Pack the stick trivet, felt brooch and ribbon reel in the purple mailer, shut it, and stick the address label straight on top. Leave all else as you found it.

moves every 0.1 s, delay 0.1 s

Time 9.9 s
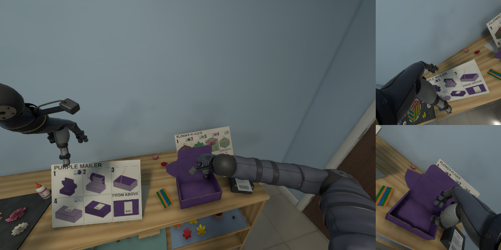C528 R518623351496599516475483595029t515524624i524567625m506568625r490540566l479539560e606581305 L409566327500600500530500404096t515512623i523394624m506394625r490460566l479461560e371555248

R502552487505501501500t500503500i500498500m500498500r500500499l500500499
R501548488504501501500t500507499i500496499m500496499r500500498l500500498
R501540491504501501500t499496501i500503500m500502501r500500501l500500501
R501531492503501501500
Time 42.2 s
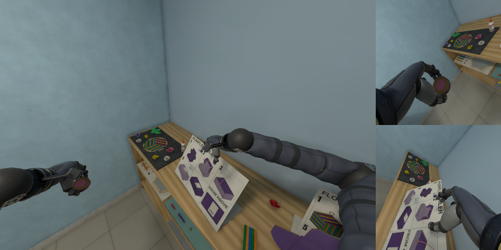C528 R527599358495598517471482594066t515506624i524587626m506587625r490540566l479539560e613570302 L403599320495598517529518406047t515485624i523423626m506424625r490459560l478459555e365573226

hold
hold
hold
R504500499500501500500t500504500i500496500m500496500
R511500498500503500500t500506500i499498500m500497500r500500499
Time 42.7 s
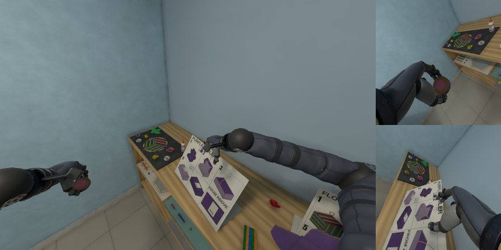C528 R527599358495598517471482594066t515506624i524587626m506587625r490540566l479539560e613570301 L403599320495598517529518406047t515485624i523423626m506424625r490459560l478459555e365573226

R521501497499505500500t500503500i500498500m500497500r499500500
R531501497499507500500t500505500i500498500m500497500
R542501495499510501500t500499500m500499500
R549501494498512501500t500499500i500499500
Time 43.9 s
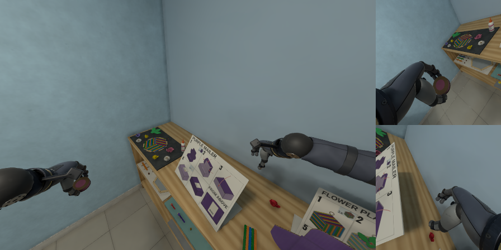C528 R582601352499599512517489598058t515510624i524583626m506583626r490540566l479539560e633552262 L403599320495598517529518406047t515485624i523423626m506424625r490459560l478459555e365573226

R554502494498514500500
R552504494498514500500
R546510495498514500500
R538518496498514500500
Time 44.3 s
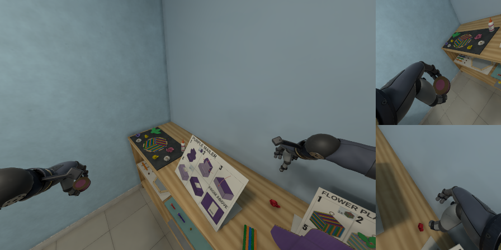C528 R605602349500600509537492593058t515510624i524583626m506583626r490540566l479539560e634547251 L403599320495598517529518406047t515485624i523423626m506424625r490459560l478459555e365573226

R527529497498513501500
R517538498498513501500
R508547500498514500500
R502553501498514500500
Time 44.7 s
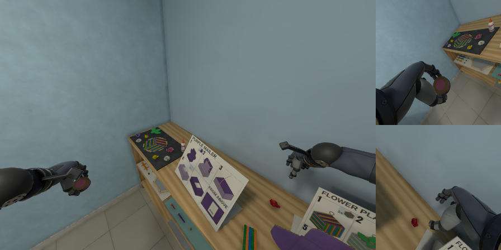C528 R618614348500600506555495583058t515510624i524583626m506583626r490540566l479539560e634547251 L403599320495598517529518406047t515485624i523423626m506424625r490459560l478459555e365573226

R500555501498514500500
R499555500498513500500
R499554500498513500500
R500552500499513501500
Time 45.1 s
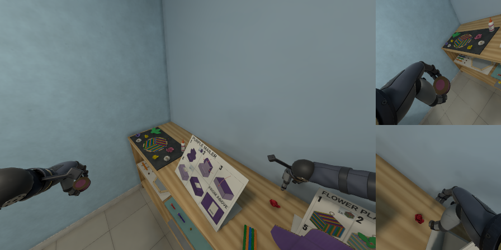C528 R618638348501600503571498570058t515510624i524583626m506583626r490540566l479539560e633554264 L403599320495598517529518406047t515485624i523423626m506424625r490459560l478459555e365573226

R500544500499511500500
R500535499499509500500
R500524500499506500500
R500514499499504500500
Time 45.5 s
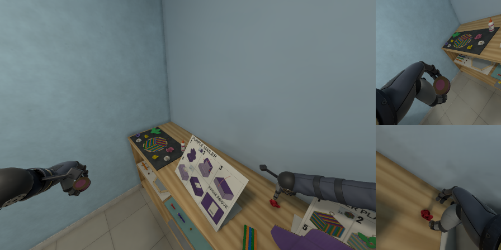C528 R618657348500600501582499558058t515510624i524583626m506583626r490540566l479539560e630563275 L403599320495598517529518406047t515485624i523423626m506424625r490459560l478459555e365573225

R499506500
hold
hold
hold
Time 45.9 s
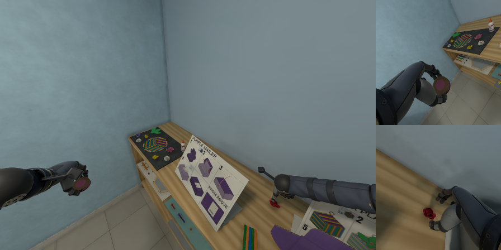C528 R618661348500600500584500555058t515510624i524583626m506583626r490540566l479539560e629565277 L403599320495598517529518406047t515485624i523423626m506424625r490459560l478459555e365573226

hold
hold
R500499500
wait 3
R500506500500501500500
R501512501
R501520501500502500500
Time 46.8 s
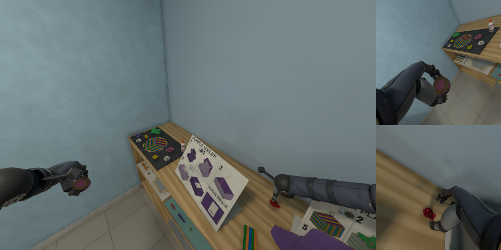C528 R618662348500600500584500554058t515510624i524583626m506583626r490540566l479539560e629565278 L403599320495598517529518406047t515485624i523423626m506424625r490459560l478459555e365573226

R501525502500503500500
R501525502
R501521501
R500515500
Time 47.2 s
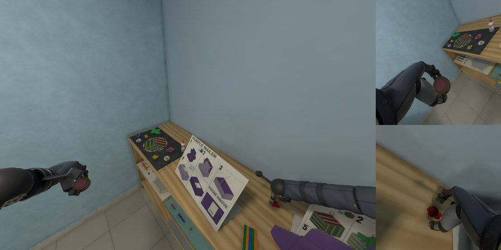C528 R619672348500600500586500552058t515510624i524583626m506583626r490540566l479539560e626571281 L403599320495598517529518406047t515485624i523423626m506424625r490459560l478459555e365573226

R500510499e496503507
R500505499e498500504
hold
hold
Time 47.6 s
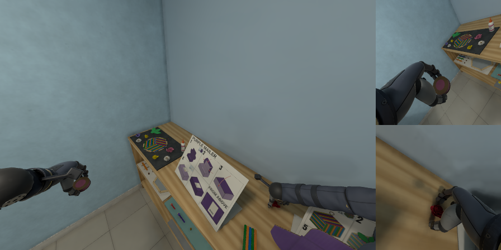C528 R619676349500600500586500552058t515510624i524583626m506583626r490540566l479539560e625573284 L403599320495598517529518406047t515485624i523423626m506424625r490459560l478459555e365573226

Rt500504500i500496500m500496500
Rt500512500i500488500m500488500
Rt500512500m500488500
Rt500511500i500487500m500487500
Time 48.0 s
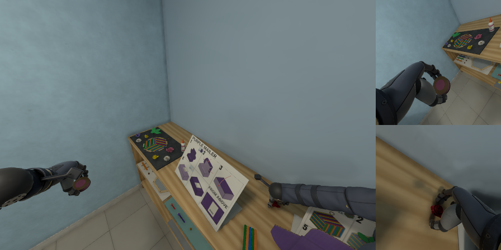C528 R619676348500600500586500552050t515514624i524579626m506579626r490540566l479539560e625573284 L403599320495598517529518406047t515485624i523423626m506424625r490459560l478459555e365573226

Rt500510500i500488500m500488500
Rt500510500i500494500m500494500
Rt500500499m500499499
Rt500503498i499498499m500498498r500500498l500500499
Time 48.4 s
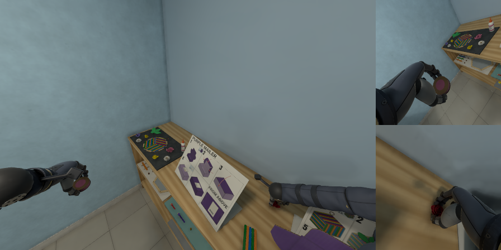C528 R619676348500600500586500552026t515525625i524565626m506566626r490540566l479539560e625573284 L403599320495598517529518406047t515485624i523423626m506424625r490459560l478459555e365573226

Rt500503498m500497498r500500497l500500497
Rt500506499i499496499m500495499
Ri500497499r500500497l501500497
Rr500500497
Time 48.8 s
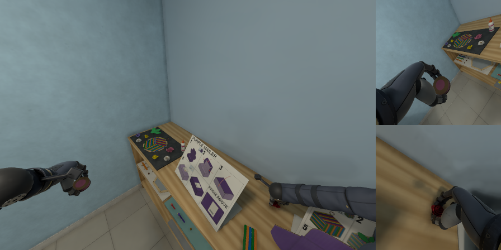C528 R619676348500600500586500552025t515525624i523564625m506566625r490540564l479539557e625573284 L403599320495598517529518406047t515485624i523423626m506424625r490459560l478459555e365573226

Rt500506499m500497499l501501498
Ri500499500r500501498l500501498
R500497500
R500493500
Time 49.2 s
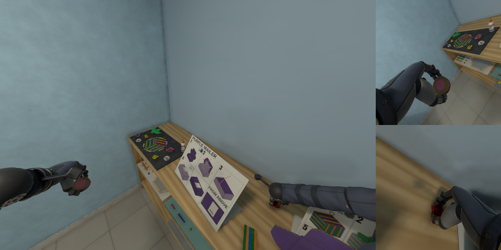C528 R619676348500600500586500552024t515525624i524563625m507565625r490540561l479540555e625573284 L403599320495598517529518406047t515485624i523423626m506424625r490459560l478459555e365573226

R500487500r500501499
R500480500
R500470500501498500500
R500462500501495500500
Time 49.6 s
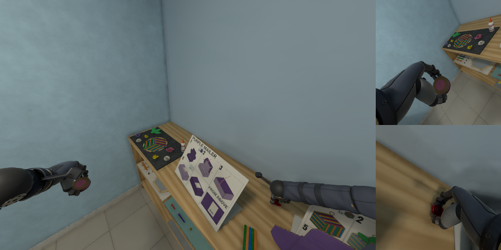C528 R619671348500600500586500552024t516525624i524563625m507565625r490541559l478540554e626570282 L403599320495598517529518406047t515485624i523423626m506424625r490459560l478459555e365573226

R500455499501492500500
R500451499501490500500
R500447500501488499500
R500446500502487499500
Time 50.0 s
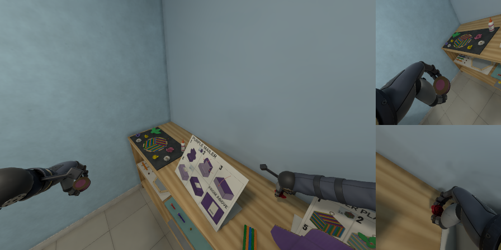C528 R619652348500600502579499561024t516526624i524563625m507565625r490541559l479540554e631560272 L403599320495598517529518406047t515485624i523423626m506424625r490459560l478459555e365573226

R500445500502486500500
R500445499501486500500
R500445500502486500500e503486470
R499447500502487499500
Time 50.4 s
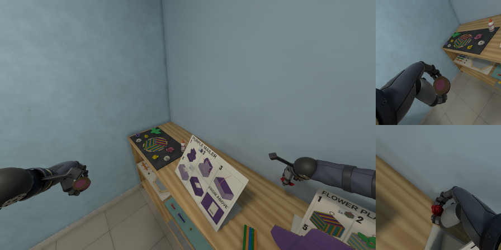C528 R619628348501600504565496575023t516526624i524563625m507565625r490541559l479540554e634551259 L403599320495598517529518406047t515485624i523423626m506424625r490459560l478459555e365573226

R493452500502487499500
R485460501501486500500
R474470503502486500500
R464479504502487499500
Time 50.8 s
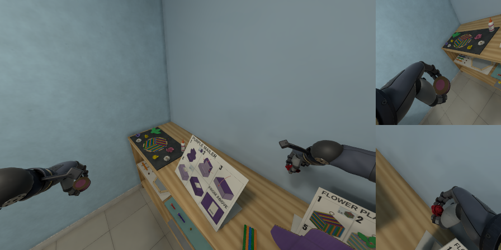C528 R616608349501600507549493587023t516526624i524563625m507565625r490541559l479540554e634547250 L403599320495598517529518406047t515485624i523423626m506424625r490459560l478459555e365573226

R455488505502487499500
R449495506501486500500
R447498506501486500500
R446498506502487500500
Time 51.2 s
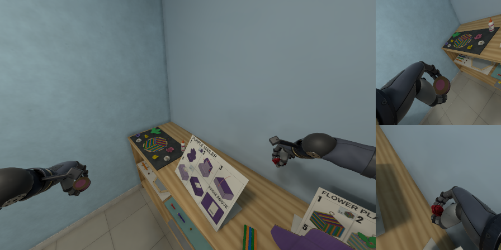C528 R597601351500599510530490595023t516526624i524563625m507565625r490541559l479540554e634549255 L403599320495598517529518406047t515485624i523423626m506424625r490459560l478459555e365573226

R445498506502487500500
R445498506502486500500
R445498506502486499500
R445498506502487499500
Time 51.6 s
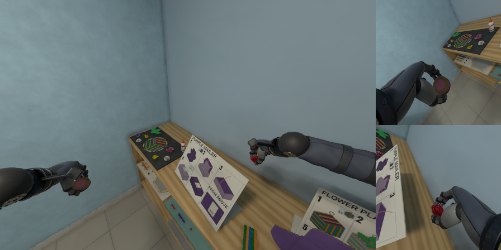C528 R573601353499599513510488599023t516526624i524563625m507565625r490541559l479540554e632555269 L403599320494598517529518406047t515485624i523423626m506424625r490459560l478459555e365573226

R446497506502487500500
R446498506502486500500t499505499i500498500m500496499e479517540
R447498506502486500500e476515539
R449497505502487499500e475514537
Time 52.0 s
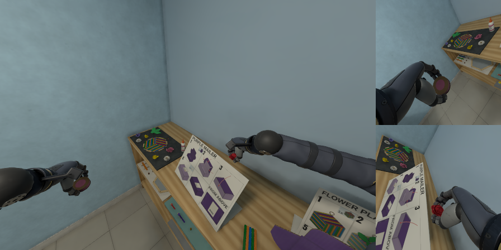C528 R550600356497599515490485598023t515526624i524563625m507565625r490541559l479540554e625564286 L403599320494598517529518406047t515485624i523423626m506424625r490459560l478459555e365573226

R457498504501490499500
R466498504501492500500
R478499502501494501500
R487500500501496500500
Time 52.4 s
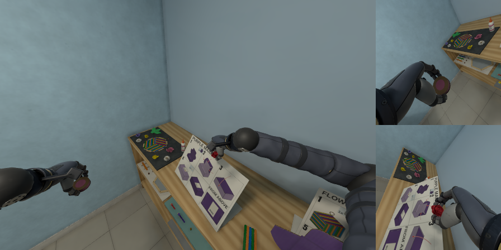C528 R531599358496599516474483595023t515526624i524563626m507564625r490541559l479540554e615569300 L403599320495598517529518406047t515485624i523423626m506424625r490459560l478459555e365573226

R495500500
hold
hold
hold
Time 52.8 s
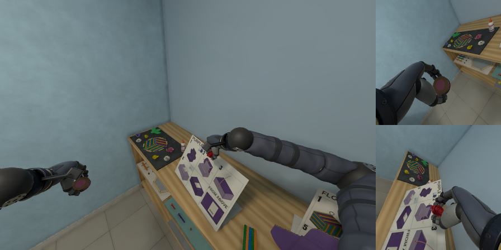C528 R527599359495598517471483594022t515526624i524563626m507564625r490541559l479540554e612570302 L403599320495598517529518406047t515485624i523423626m506424625r490459560l478459555e365573226

B499500498
B497500492
B495500482
B492500471
L502499500 B489500461
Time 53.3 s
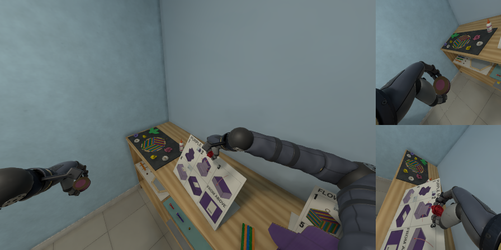C528 R527599359495599517471483594022t515526624i524563626m507564625r490541559l479540554e613570302 L403599320495598517529518406047t515485624i523423626m506424625r490459560l478459555e365573225

R502499499 B486501453
L502499500 B484501445
B482501439
R501500499 B480501433
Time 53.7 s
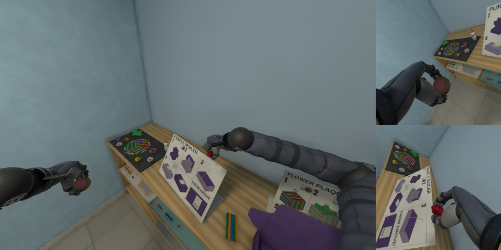C528 R527599358495599517471483594022t515526624i524562626m507564625r490541559l479540554e613570302 L404599321495598517529518406047t515485624i523423626m506424625r490459560l478459555e365573226

R501500499 B479501427
B478502423
B476502420
L501500500 B476502420
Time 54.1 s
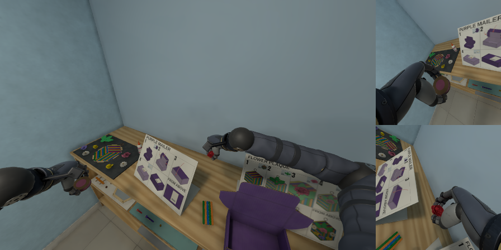C528 R527599358495598517471483594022t515526624i524562626m507564625r490541559l479540554e613570301 L404599321495598517529518406047t515485624i523423626m506424625r490459560l478459555e365573226

B476502420
B476502420
B477502422
Rt501505499 B478502426
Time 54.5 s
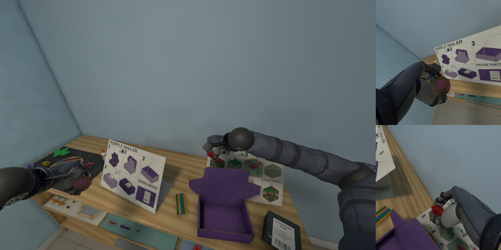C528 R527599358495598517471483594022t515526624i524562626m507564625r490541559l479540554e613570301 L404599321495598517529518406047t515485624i523423626m506424625r490459560l478459555e365573226

B480502431
B481501436
L499500499 B483501443
B485501450
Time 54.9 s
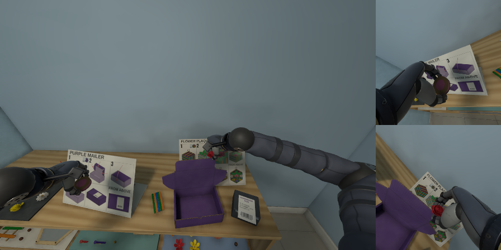C528 R527599358495598517471483594022t516526624i524562626m507564625r490541559l479540554e613570301 L404599321494598517529518406047t515485624i523423626m506424625r490459560l478459555e365573226

B488501457
R498500500 L499500500 B490501466
B493501476
L498500500 B496501486
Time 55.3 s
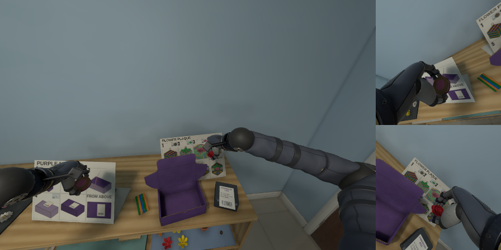C528 R527599358495598517471483594022t516526624i524562625m507564625r490541559l479540554e612570302 L404599321494598517529518406047t515485624i523423626m506424625r490459560l478459555e365573226

R498500501 B499501492
L498501500 B499501485
B498501468
R503500500 B497501454
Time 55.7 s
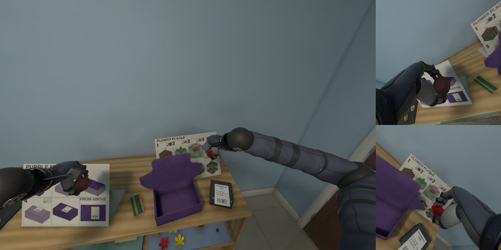C528 R527599359495598517471483594022t516526624i524562625m507564625r490541559l479540554e613570302 L403599321495598517529518406047t515485624i523423626m506424625r490459560l478459555e365573226

L504498500 B497501452
B498501460
B499501477
hold
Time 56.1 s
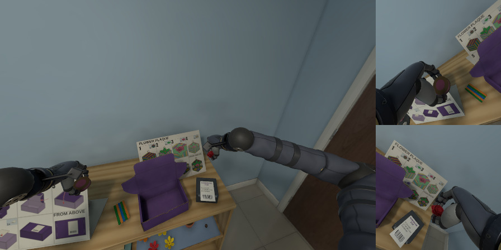C528 R527599359495598517471483594022t516526624i524562625m507564625r490541559l479540554e612570302 L403599321494598517529518406047t515485624i523423626m506424625r490459560l478459555e364573226

R495499500 L496501499
hold
hold
hold
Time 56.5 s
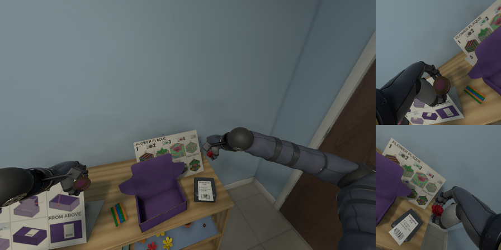C528 R527599359495598517471483594022t516526624i524562625m507564625r490541559l479540554e613570302 L404599320495598517529518406047t515485624i523423626m506424625r490459560l478459555e366573226

hold
hold
hold
hold
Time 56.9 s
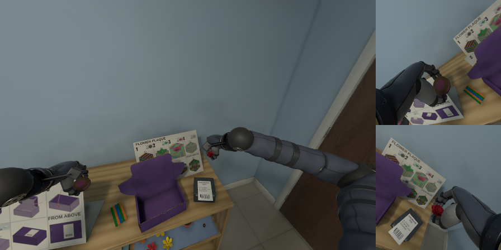C528 R527599359495598517471483594022t516526624i524562625m507564625r490541559l479540554e612570302 L403599320494598517529518406047t515485624i523423626m506424625r490459560l478459555e365573226

L501500500 B500500500
L504501501500501500500
L507504502499502500500
L513508504499504500500
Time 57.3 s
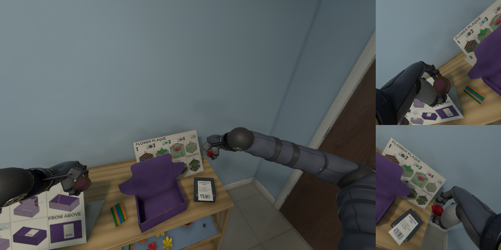C528 R527599359495598517471483594022t516526624i524562625m507564625r490541559l479540554e612570302 L404599321495598517528518406047t515485624i523423626m506424625r490459560l478459555e365573226

L519511507499506500500
L527515510498508500500
L534519512497510500500
L539523514497511500500
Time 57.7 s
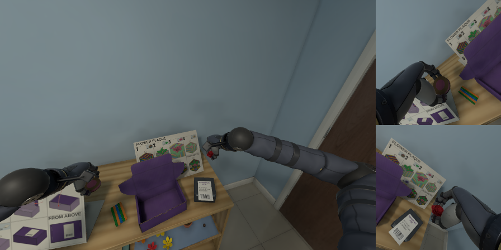C528 R527599359495598517471483594022t516526624i524562625m507564625r490541559l479540554e613570302 L412604324496599515520516403047t515485624i523423626m506424625r490459560l478459555e367577232

L542525515497512500500
Rt499505499m499496499 L543525515497513500500e517514531
L543524515497513500500e518512530
L541525514497513500500
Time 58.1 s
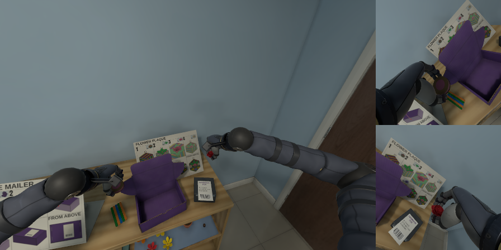C528 R527599359495598517471483594022t516526624i524562625m507564625r490541559l479540554e612570302 L430615330498599510502510401047t515485624i523423626m506424625r490459560l478459555e373583245

L540527513497513500500
L534531511497513500500
L527534509497513500500
L518536507497512500500
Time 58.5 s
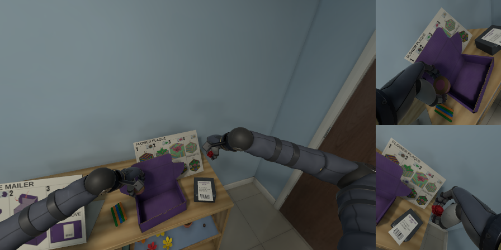C528 R527599359495598517471483594022t515526624i524562625m506564625r490541559l479540554e612570302 L447627335499600505483505402047t515485624i523423626m506424625r490459560l478459555e382590256

L512535505498510500500
L506532502498508499500
L502527500499507499500e502505499
L500519500499505500500
